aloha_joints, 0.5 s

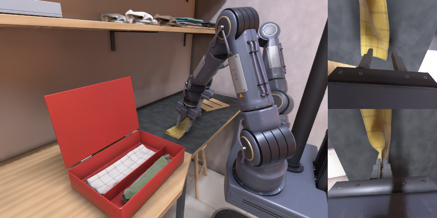R joints 14 21 31 115 -45 51 -43, 430 -175 95, 19 -1 -98, 98 -6 19, 4. L joints -46 38 -16 111 -23 34 -45, 420 7 53, 22 -2 -97, -97 9 -22, 46. Torso joints 442. Base. Camera 56 736 471, 51 -77 -38, -83 -56 2
[-0.808, 0.656, -0.284, 1.935, -0.407, 0.592, -0.780, 0.42, 0.249, 0.369, 0.548, 2.008, -0.790, 0.883, -0.744, 0.04, 0.442, 0.000, 0.000, 0.000]

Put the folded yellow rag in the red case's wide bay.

[-0.803, 0.640, -0.291, 1.987, -0.407, 0.483, -0.753, 0.42, 0.248, 0.368, 0.549, 2.007, -0.789, 0.885, -0.745, 0.00, 0.442, 0.000, 0.000, 0.000]
